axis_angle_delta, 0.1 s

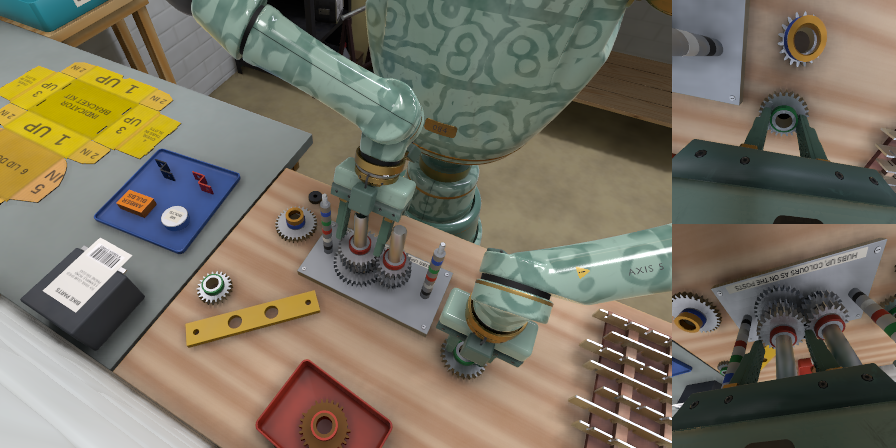R 405 -29 96, 34 -1 -94, 1 100 -1, 57. L 467 184 30, 0 0 -100, -1 100 0, 36. Base. Camera 726 120 625, -50 -30 -81, -49 87 -2

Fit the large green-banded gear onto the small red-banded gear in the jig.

right position: 0.0 0.0 2.8; rotation: -0.28 -0.95 -0.17 0.1
left position: -0.1 0.0 2.7; rotation: -0.09 -0.98 -0.19 0.2; gripper: 2.6
